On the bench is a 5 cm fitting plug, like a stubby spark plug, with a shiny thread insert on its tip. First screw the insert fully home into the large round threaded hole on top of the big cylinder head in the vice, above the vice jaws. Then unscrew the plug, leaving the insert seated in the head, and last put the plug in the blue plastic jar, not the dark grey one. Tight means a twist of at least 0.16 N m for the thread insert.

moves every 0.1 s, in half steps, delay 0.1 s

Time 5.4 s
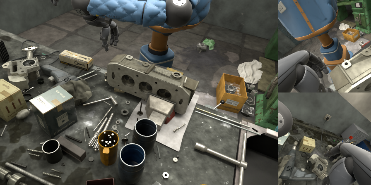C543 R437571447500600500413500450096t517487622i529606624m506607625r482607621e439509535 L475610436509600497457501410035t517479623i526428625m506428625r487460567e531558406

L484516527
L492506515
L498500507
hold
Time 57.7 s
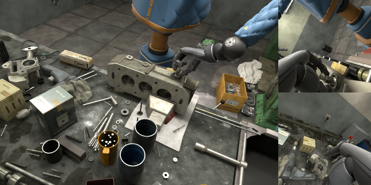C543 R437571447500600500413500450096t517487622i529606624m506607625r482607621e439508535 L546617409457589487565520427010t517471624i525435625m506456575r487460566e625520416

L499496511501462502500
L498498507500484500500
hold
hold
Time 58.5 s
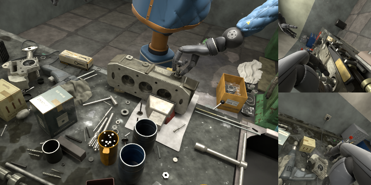C543 R438571447500600500413500450096t517487622i529606624m506607625r482607621e439509535 L547617410465590473587520454009t517471624i525436625m506456575r487460566e633522426

hold
Lt500494500
Lt500498500i500501500
Lt502485495i499514495m500500499r500500499
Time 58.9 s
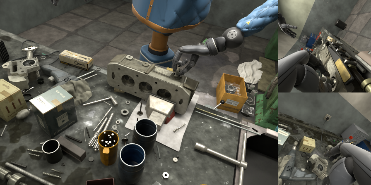C543 R437571447500600500413500450096t517487622i529606624m506607625r482607621e439508535 L547617410465590473587520454004t516467624i525439625m506456575r487460566e633522426

Lt504472488i498527487m500500497r500500497
Lt505463481i497536479
Li497535479m500500497r500500497
Lt507465482i497535479m500500497r500500497
L499496503498500501500m500500497r500500497
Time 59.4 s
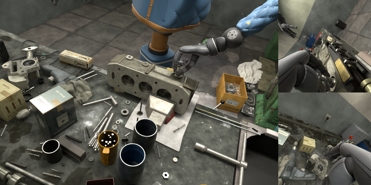C543 R438571447500600500413500450096t517487622i529606624m506607625r482607621e439509535 L547617410465590473587520454000t514464623i525441625m506456571r487460563e633522426

Lm500500497r500500497
hold
Lm500500497r500499497
hold
L499496503500504500500
L499496503500508500500t509466482m500500497r500499499
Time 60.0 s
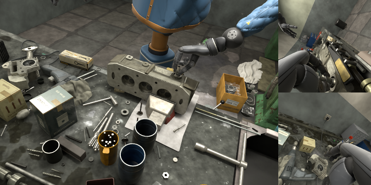C543 R437571447500600500413500450096t517487622i529606624m506607625r482607621e439509535 L547617410465589472587520454000t514464623i525441625m506456567r487459558e633522426

L501496502500514500500
L500496500500524500500
L498496501498536501500i497536479m500499499r500499499
L500496500498544501500e468498462
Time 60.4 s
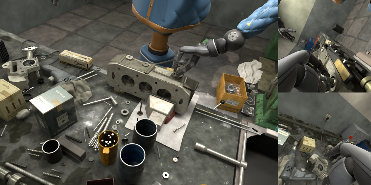C543 R437571447500600500413500450096t517487622i529606624m506607625r482607621e439509535 L547617410462589477581521445000t515464623i525440625m506456564r487458557e631521422

L500496500500554500500
L498498501500562500500
L498498501500572500500
L498498501500580500500
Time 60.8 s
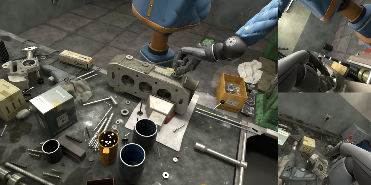C543 R438571447500600500413500450096t517487622i529606624m506607625r482607621e439508535 L546617409455589492554520419000t518464623i525439625m506455563r486457557e623520413

L496498501499586498500
L497498503499586498500t503466483
L497498503499586498500
L497498503500588500500
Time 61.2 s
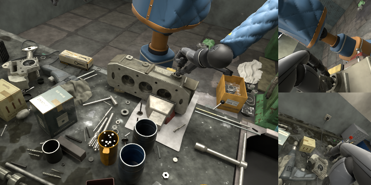C543 R437571447500600500413500450096t517487622i529606624m506607625r482607621e439508535 L546617409459589519497520402000t519464623i525439625m506455563r486457556e609526403

L497498503502586499500
L495498504499586498500
L496498506499588498500e420524474
L497498505499586498500
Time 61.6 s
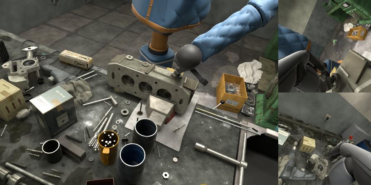C543 R437571447500600500413500450096t517487622i529606624m506607625r482607621e439508535 L545617410479589540439520423000t519464623i525439626m506455563r486457556e594533395

L497496505500586500500
L497496505500588500500
L497498505499586498500t503467484
L498496507497584499500
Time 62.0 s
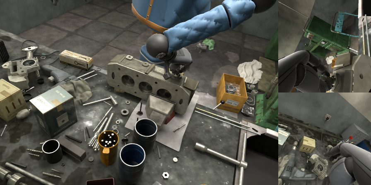C543 R437571447500600500413500450096t517487622i529606624m506607625r482607621e439508535 L545617410508589545405520476000t519464623i525439626m506455563r486457556e580537392

L498496507498584501500e453506497
L498498507500586500500e450494496
L498496507500572500500t502467484i497538477
L499496504500548500500e472494499
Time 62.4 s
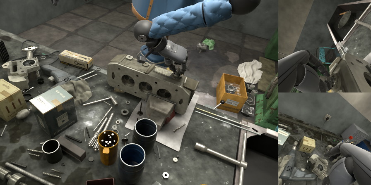C543 R437571447500600500413500450096t517487622i529606624m506607625r482607621e439508535 L546617411533589531410520539001t518464623i525439625m506455563r486457556e569538391

L499496504500526500500
hold
L501496502500504500500
hold
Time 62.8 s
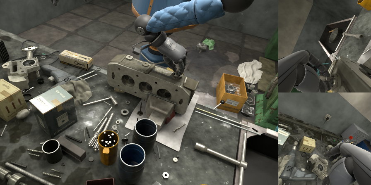C543 R438571447500600500413500450096t517487622i529606624m506607625r482607621e439508535 L546617411539589522421520558000t517464623i525439625m506455563r486457556e566537391

hold
L501496504498500501500t501482494i498521491
Lt501500500i500501500
L501496502500496500500t500501500i500499500
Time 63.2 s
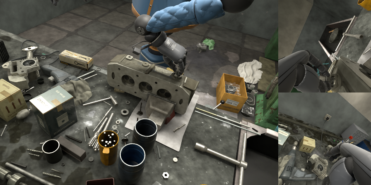C543 R437571447500600500413500450096t517487622i529606624m506607625r482607621e439508535 L546617411539589522421520558001t517464623i525439626m506455563r486457556e566537391

L501496502500492500500t500501500i500499500
L501498502500482500500t499501499i500499499
L501498502500468500500t500502499i500498499
L502498499500438500500t500506500i501497499m500501504r500501504
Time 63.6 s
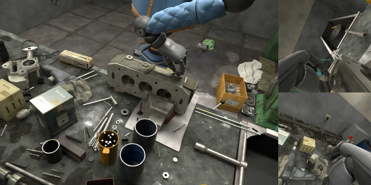C543 R437571447500600500413500450096t517487622i529606624m506607625r482607621e439508535 L546617411537589526415520549005t517467623i525436625m506455563r486457556e566537391

L505496496500412500500t500505501m500500506r500502506
L505496496500400500500i500499500m500500506r500502508
L506498500501398502500i500501500m500500506
L506496500501398502500i500502500m500500505r500500504
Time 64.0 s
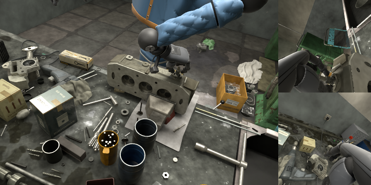C543 R438571447500600500413500450096t517487622i529606624m506607625r482607621e439508535 L545617410512589544403521485011t517472624i525434625m506455569r487460563e575536391

L507496502500398500500m500501505
L507496502500398500500r500500502
L508496504500398500500
L508498506500398500500
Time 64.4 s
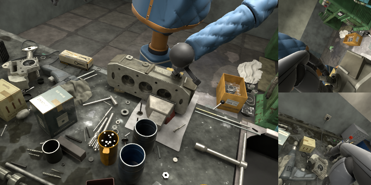C543 R437571447500600500413500450096t517487622i529606624m506607625r482607621e439508535 L546617410477589539444521420010t517472624i525435625m506456575r487460566e592533395

L506498506499398503500e589468544
Re501506496 L505496509499398503500e592470554
L506496511501398502500e589472563
L504496511501398502500e579472566
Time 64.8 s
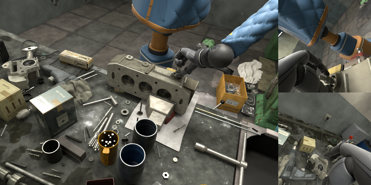C543 R437571447500600500413500450096t517487622i529606624m506607625r482607621e439509535 L546617409456589510518520404010t517472624i525435625m506456575r487460567e613526405

L504498513500398500500e575482574
L500496513498398501500
L498496513499404503500
L500498513501432502500
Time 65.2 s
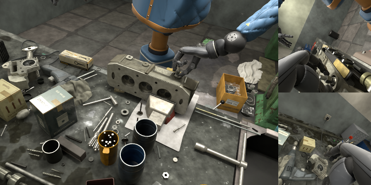C543 R437571447500600500413500450096t517487622i529606623m506607625r482607621e439509535 L547617409463590476582520446010t517472624i525435625m506456575r487460567e630522421

L497496511501462502500
L498496507498484501500
hold
hold
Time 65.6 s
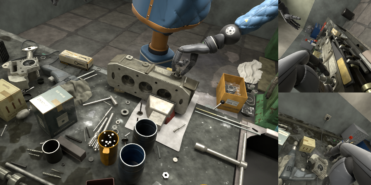C543 R437571447500600500413500450096t517487622i529606623m506607625r482607621e439509535 L547617410470589467593520469010t517472624i525435625m506456575r487460567e637526432

hold
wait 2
L499498503t500495500i500505500
hold
Lt500495500
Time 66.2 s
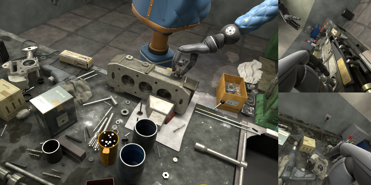C543 R438571447500600500413500450096t517487622i529606623m506607625r482607621e439509535 L547617410470589467593520469009t517471624i525436625m506456575r487460567e637526432

Li500505500
Lt501487496i499513495m500500499r500500499
Lt503473489i498525488m500500497r500500497
Lt505463481i497534479
L501498502500502500500m500500497r500500497
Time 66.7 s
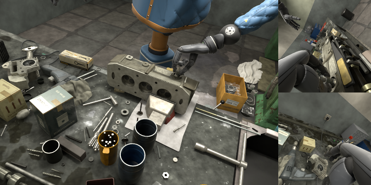C543 R437571447500600500413500450096t517487622i529606623m506607625r482607621e439509535 L547617410470589467593520469001t516466623i525441625m506456574r487460566e637526432

L501496502500504500500i497534480m500500497r500500497
L501496502500510500500m500500497r500500497
L501496502500520500500m500500497r500500497
L500496500498530501500
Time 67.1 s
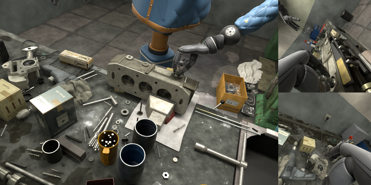C543 R438571447500600500413500450096t517487622i529606623m506607625r482607621e439509535 L547617410469589468592520467000t515465623i525441624m506456571r487460562e636526431

L500496500498540501500t508466483i497535479m500500497r500500497
L500496500500548500500
L500496500500558500500
L500498500500568500500t505466483m500500497r500499498e451500443
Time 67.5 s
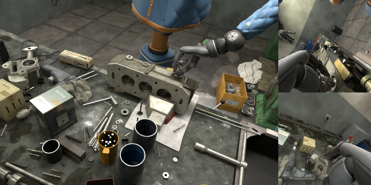C543 R438571447500600500413500450096t517487622i529606623m506607625r482607621e439509535 L547617410460589478578521441000t517465623i525440625m506456567r487460559e631522422

L498498501500580500500
L498498501499590498500
L497498499499596498500m500499499r500498499
L496498499500598500500
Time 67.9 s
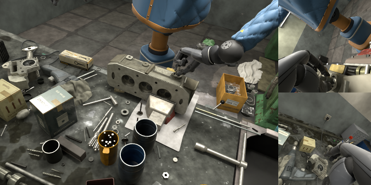C543 R438571447500600500413500450096t517487622i529606623m506607625r482607621e439509535 L546617410455589504532520408000t518465623i525440625m506456564r487459557e618523409

L496498499500596500500
L496498501499596498500
L494498502499598498500
L494498502500598500500e409526467
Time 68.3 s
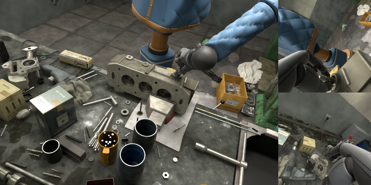C543 R437571447500600500413500450096t517487622i529606623m506607625r482607621e439509535 L546617410469589533463520409001t518465623i525440625m506455564r486457556e600530398

L495498504500596500500
L495496504498596501500
L495496504498598501500
L496498506497598499500t503467484
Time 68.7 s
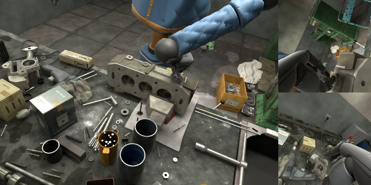C543 R437571447500600500413500450096t517487622i529606623m506607625r482607621e439509535 L546617410498589546412520457001t518465623i525440625m506455564r486457556e583535393

L496498506497596499500e437508494
L496496506500596500500
L496496508500596500500
L496496508500590500500e460500499
